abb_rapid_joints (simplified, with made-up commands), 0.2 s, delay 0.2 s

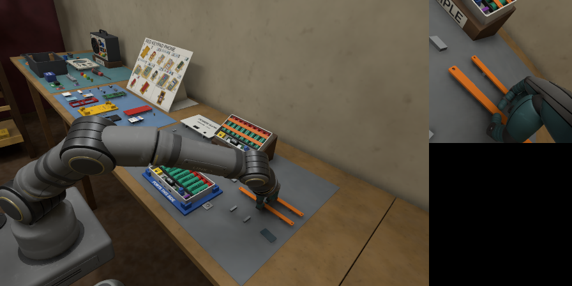R joints 64 42 31 71 7 43 -48, 520 -330 6, 0 0 -100, 100 0 0, 3, tips 15 27 90, 15 47 92, 5 37 56. Torso joints 417. Base. Camera 51 -585 508, 60 61 -52, 73 -68 6
MoveAbsJ [63.6,42.3,31.3,71.4,6.8,43.2,-48.3], v10, fine, tool0;
g_MoveTo 2.8;
Set_thumb [14.7,26.7,89.8];
Set_index [15.4,47.3,91.6];
Set_middle [5.3,36.8,56.5];
Set_torso [416.7];
Set_base [0.0,0.0,0.0];

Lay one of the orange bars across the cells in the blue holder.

MoveAbsJ [63.6,41.5,31.3,70.6,6.8,44.6,-47.8], v40, fine, tool0;
g_MoveTo 0.0;
Set_thumb [14.8,29.5,88.4];
Set_index [15.5,44.2,89.6];
Set_middle [5.3,36.8,55.0];
Set_base [0.0,0.1,0.0];
